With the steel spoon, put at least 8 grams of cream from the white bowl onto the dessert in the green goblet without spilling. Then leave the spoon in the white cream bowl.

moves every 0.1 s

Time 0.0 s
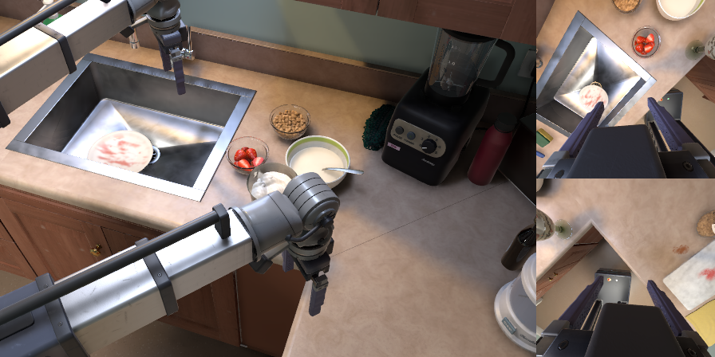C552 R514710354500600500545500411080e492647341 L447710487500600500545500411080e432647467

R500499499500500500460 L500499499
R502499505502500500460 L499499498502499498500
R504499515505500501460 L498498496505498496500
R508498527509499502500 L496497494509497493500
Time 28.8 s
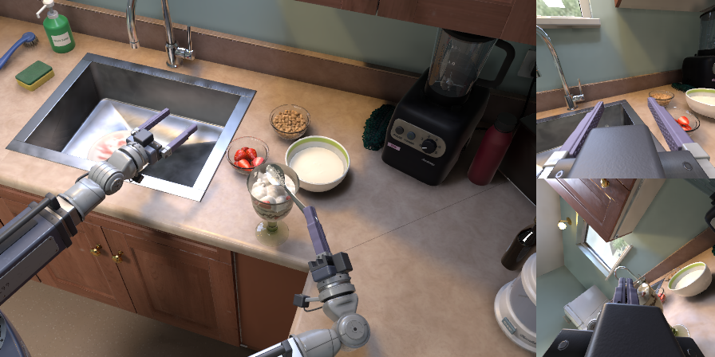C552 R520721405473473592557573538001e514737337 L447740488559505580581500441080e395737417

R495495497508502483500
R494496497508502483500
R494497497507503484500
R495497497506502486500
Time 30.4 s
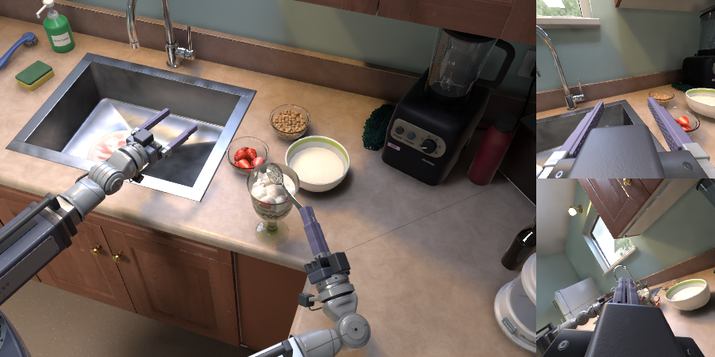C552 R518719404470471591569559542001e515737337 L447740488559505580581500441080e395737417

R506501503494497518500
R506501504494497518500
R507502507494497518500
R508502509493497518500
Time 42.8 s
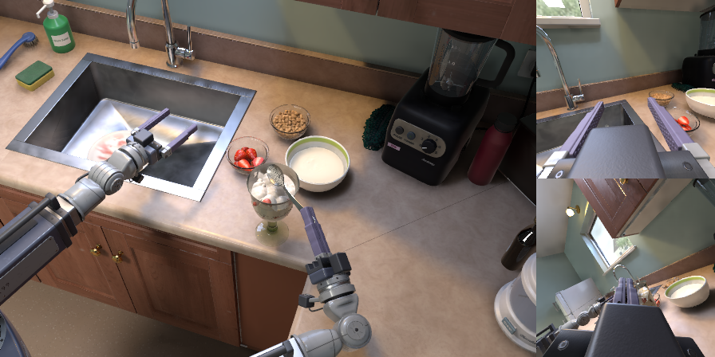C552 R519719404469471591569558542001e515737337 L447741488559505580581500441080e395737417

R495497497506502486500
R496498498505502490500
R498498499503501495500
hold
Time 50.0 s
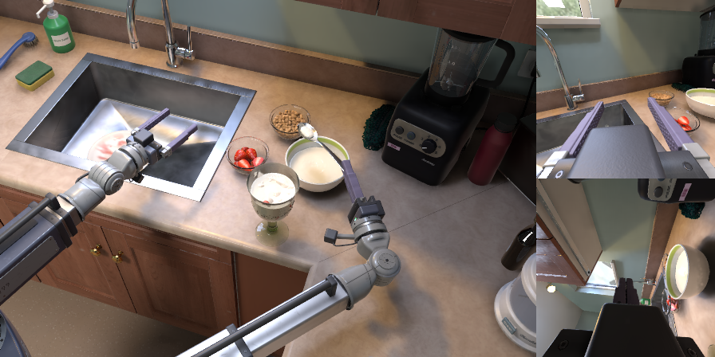C552 R543728441478485596490599513001e534737366 L447741488559505580581500441080e395737417

R483495469
R483497469
R482498470
R483499470
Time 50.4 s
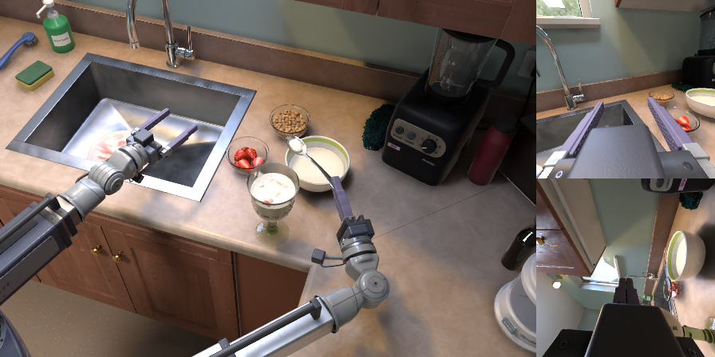C552 R536727428478483596489598515001e526737355 L447741488559505580581500441080e395737417

R483499470
R483499470
R484499472
R486499474
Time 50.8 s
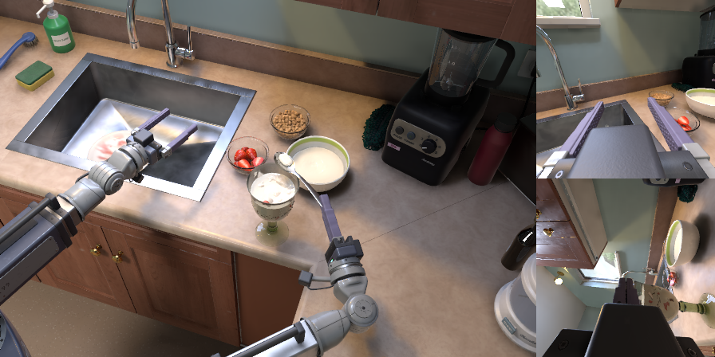C552 R528727415478483596489598515001e519737344 L447740488559505580581500441080e395737417

R488499479
R491499483
R494499489
R496499493
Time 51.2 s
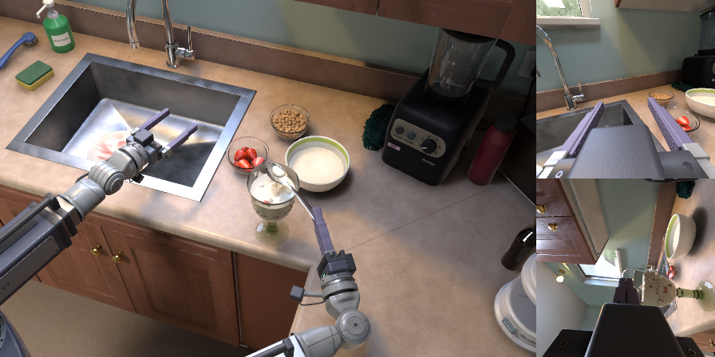C552 R524727408478483596489598515001e515737337 L447740488559505580581500441080e395737417

hold
hold
hold
hold
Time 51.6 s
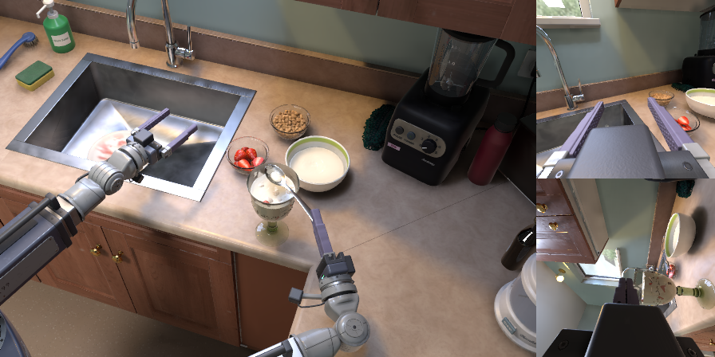C552 R524727407478483596489598515001e515737337 L447741488559505580581500441080e395737417

R499499499
hold
R499499499501500499500
R500498499502500497500
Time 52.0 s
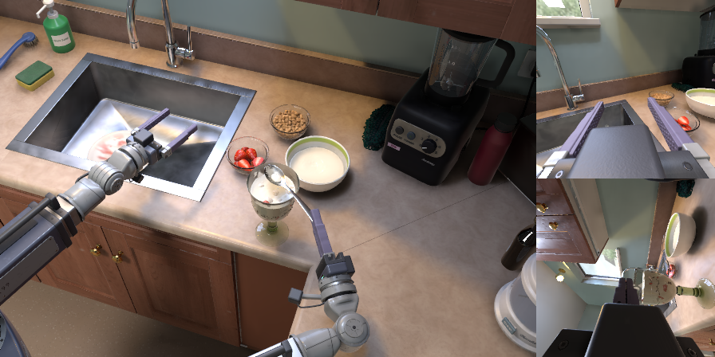C552 R523727407478483596490598515001e514737337 L447740488559505580581500441080e395737417

R500496499503501494500
R499495499505502490500
R498494498506502487500
R498493498507503484500
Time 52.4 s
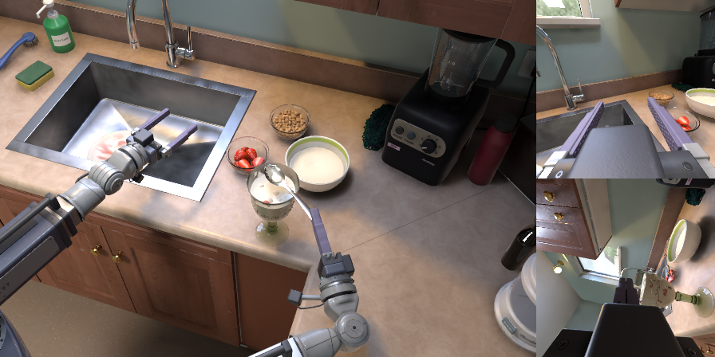C552 R523726407478481596500598519001e514737337 L447741488559505580581500441080e395737417

R498493498507503483500
R497493498508503483500
R497493497508502483500
R497493497508503483500
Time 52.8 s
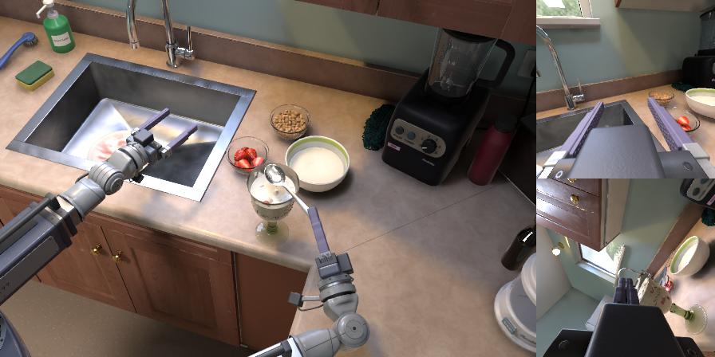C552 R522723406476477595524593528001e514737337 L447741488559505580581500441080e395737417

R496494497508503483500
R495494497508503483500
R496494497508502483500
R496495497508502483500
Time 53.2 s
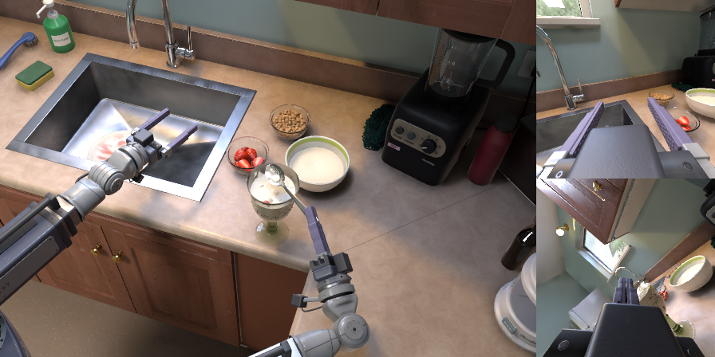C552 R520721405473474593550579537001e514737336 L447740488559505580581500441080e395737417

R495496497507503483500
R494496497508503483500
R494495497508503483500
R495496497508502483500
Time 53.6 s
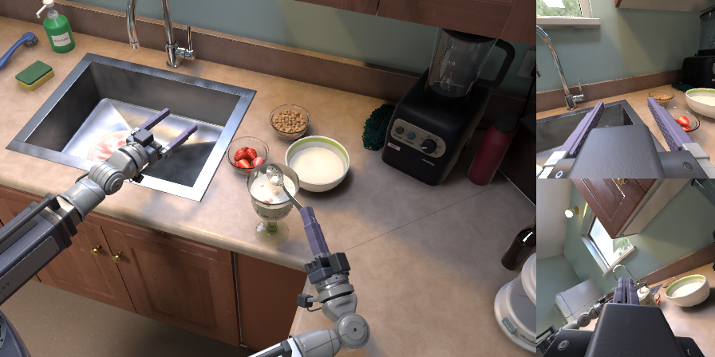C552 R519720404471472591567563541001e514737336 L447740488559505580581500441080e395737417

R495497497506502485500
R496498498505502489500
R497498498503501494500
hold
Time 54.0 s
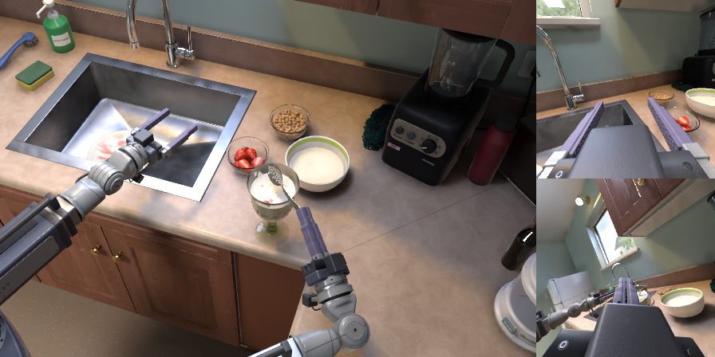C552 R517719403468471590578545543001e514737336 L447740488559505580581500441080e395737417

R500499499501500499500
R500499500
hold
hold
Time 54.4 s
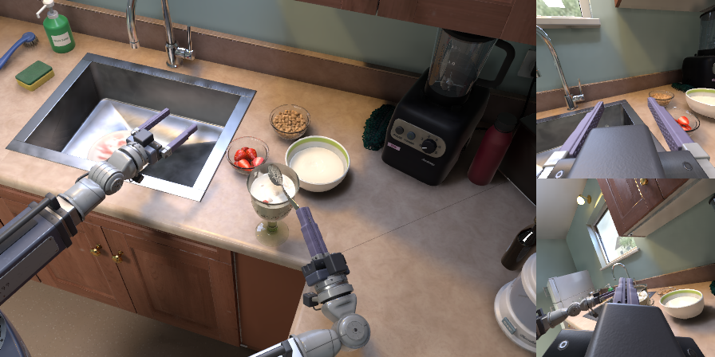C552 R517719403467470590579544543001e514737337 L447741488559505580581500441080e395737417

hold
hold
hold
hold
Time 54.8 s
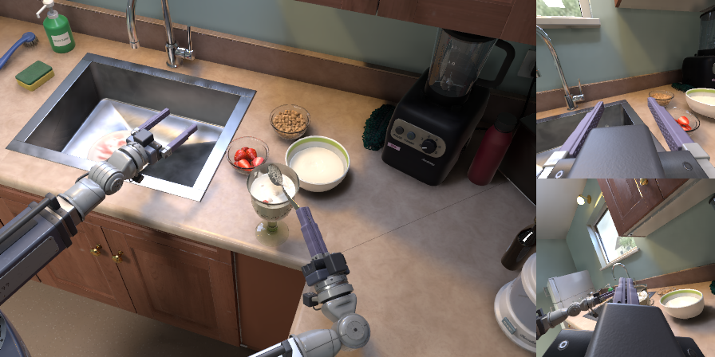C552 R517719403467470590579544543001e514737337 L447741488559505580581500441080e395737417

R501499500499500503500
R502499501498499506500
R503499501497498511500
R505499502495498515500
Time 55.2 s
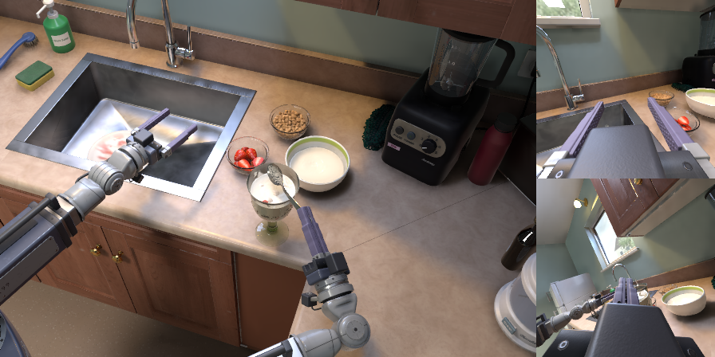C552 R518719404468470590574551543001e514737337 L447741488559505580581500441080e395737417

R505500502494497517500
R505500502494497517500
R506501503494497518500
R506501505494497518500
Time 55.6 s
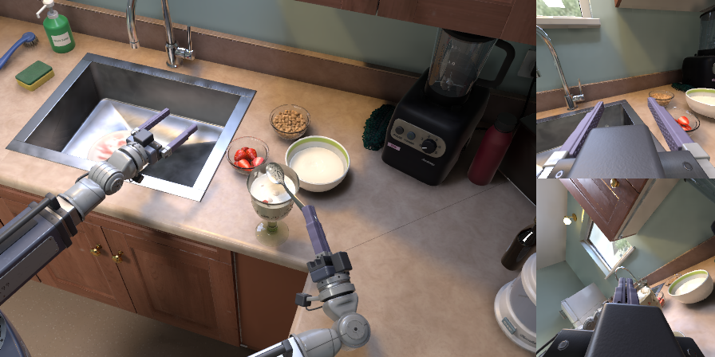C552 R520719405472471592557571540001e515737337 L447741488559505580581500441080e395737417

R507502507494497518500
R508502508494497518500
R510503510493497518500
R511504513493497518500
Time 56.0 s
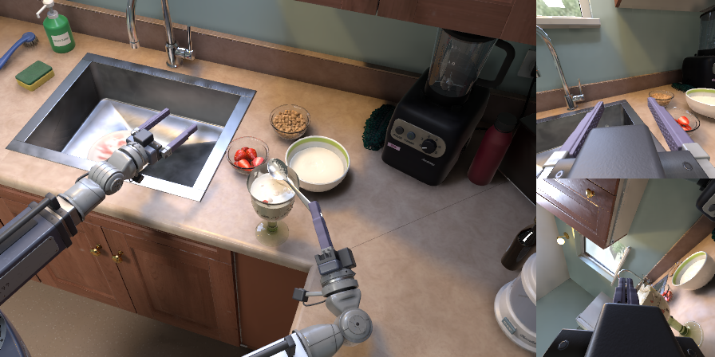C552 R523721408475473593535587534001e516737339 L447740488559505580581500441080e395737417

R512504516493497518500
R513504518493497518500
R516505521493497518500
R518505526493497518500
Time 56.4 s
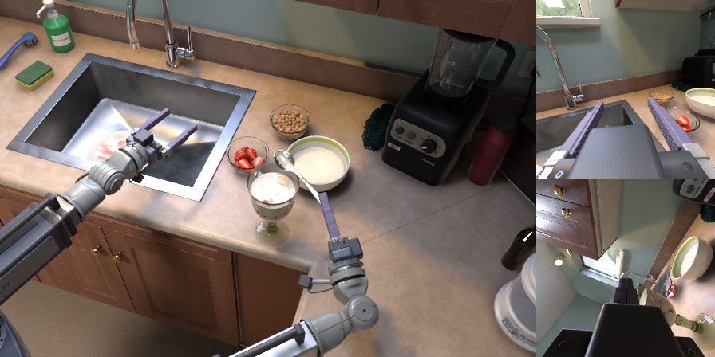C552 R529723416477477595510596526001e521737345 L447741488559505580581500441080e395737417

R522506533493497517500
R526507539493497515500
R529510543493498508500
R530513545493499502500
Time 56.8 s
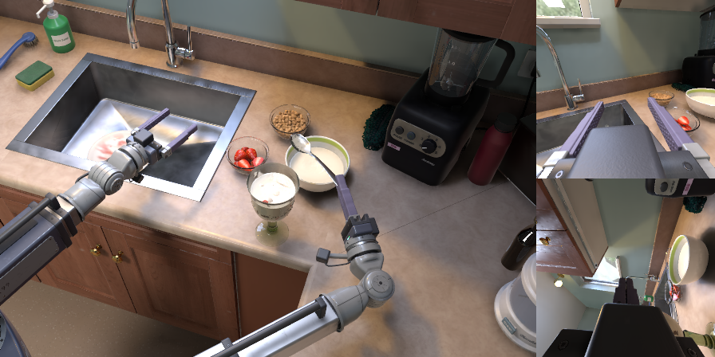C552 R539726431477482596490598516001e531737359 L447741488559505580581500441080e395737417

R529519543492500496500
R526526540489501492500
R519533531487501489500
R512536522485500488500
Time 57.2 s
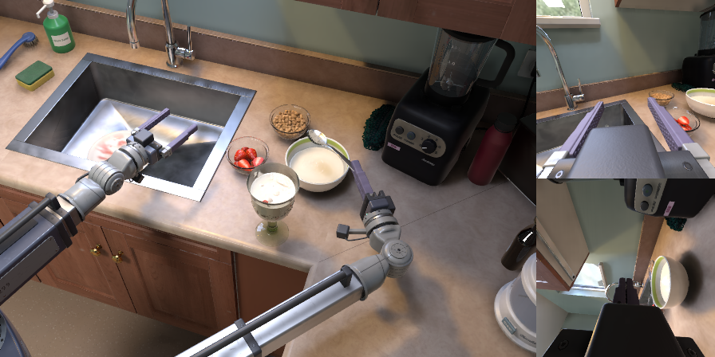C552 R550737448477499597499600501001e543737374 L447741488559505580581500441080e395737417

R504538513485500488500
R499537507485500489500
R496534503486500490500
R496529503488500491500
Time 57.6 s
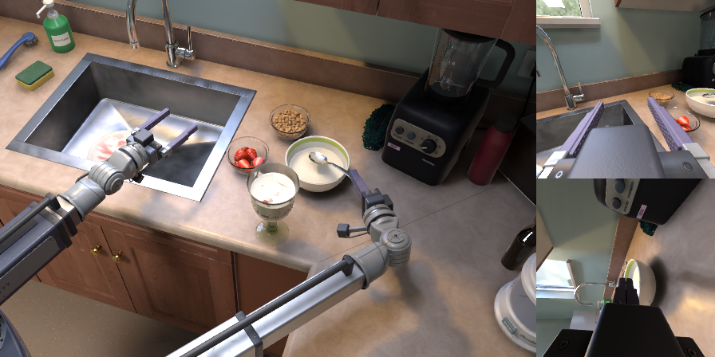C552 R551752452478523595515597480001e543737379 L447741488559505580581500441080e395737417

R497521502491500493500
R498512502495500495500
R499505500
R499500500499500500500
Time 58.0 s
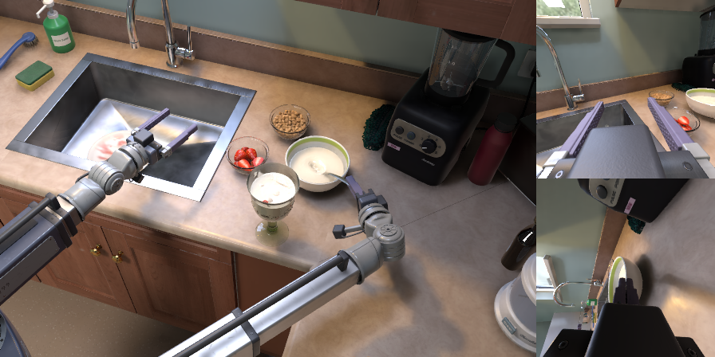C552 R550758453480533592522593472001e541737381 L447741488559505580581500441080e395737417

R498495501502500502500
R497490502504500503500
R496484503506500505500
R497481503508500506500
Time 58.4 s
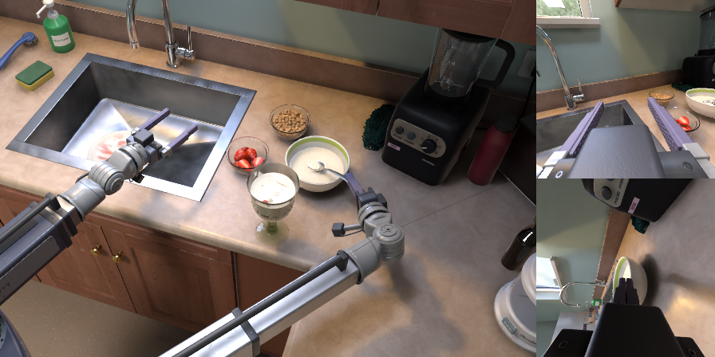C552 R549755454479528594518595476001e541737381 L447741488559505580581500441080e395737417

R498479501508500506500
R500479500508500506500
R501479498508500506500
R501479498508500506500
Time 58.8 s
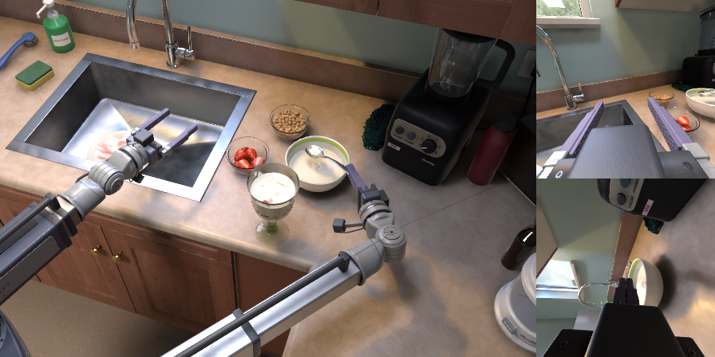C552 R549747454477516596510599486001e542737380 L447741488559505580581500441080e395737417

R501478497509500506500
R501478497508500506500
R501480498508500506500
R501481498507500505500
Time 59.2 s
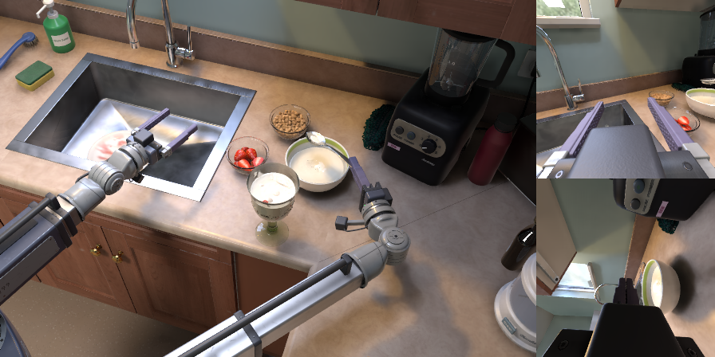C552 R549739453477503597502600497001e543737379 L447741488559505580581500441080e395737417

R500484499506500504500
R500487499505500504500
R500491499
R500493499503500501500
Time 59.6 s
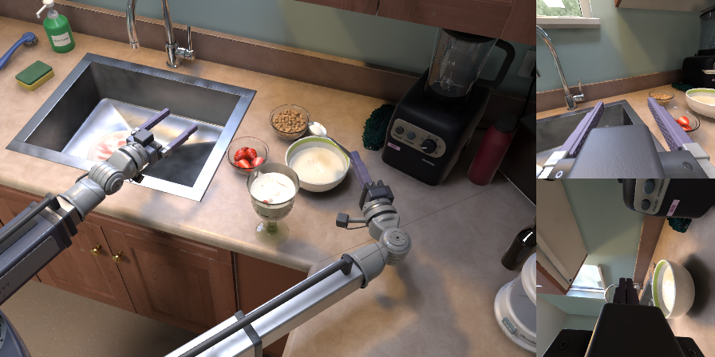C552 R549735453477496597497600504001e543737379 L447741488559505580581500441080e395737417

hold
hold
hold
hold
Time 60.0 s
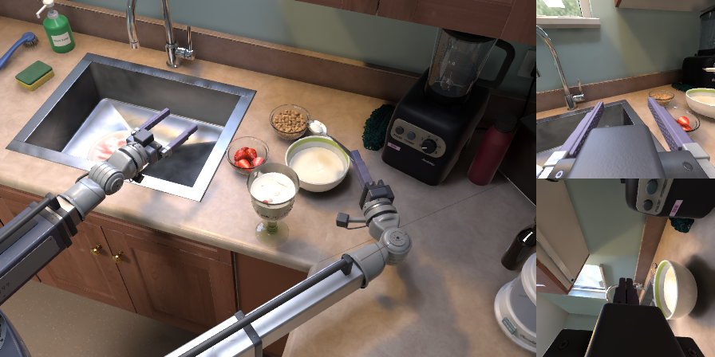C552 R549734453477495597497600505001e543737379 L447741488559505580581500441080e395737417

hold
R499498499501500501500
R499496498
R498494495502500502500
